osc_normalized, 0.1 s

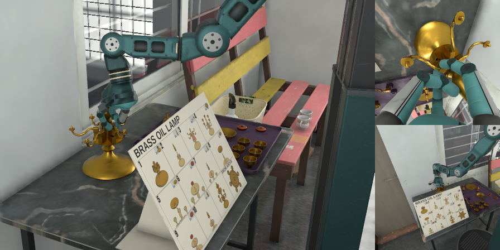R 553 49 155, 24 -22 -95, 66 -68 33, 20, tips 0 29 106, 12 7 151, -11 6 151. Base. Camera 201 1290 718, 10 -91 -40, -99 -12 3

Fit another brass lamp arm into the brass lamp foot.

[-0.001, 0.000, -0.015, 0.000, 0.000, 0.000, 0.93, 0.000, 0.000, 0.000, 0.000, 0.000, 0.000, 0.000, 0.000, 0.000, 0.000, 0.000, 0.000]
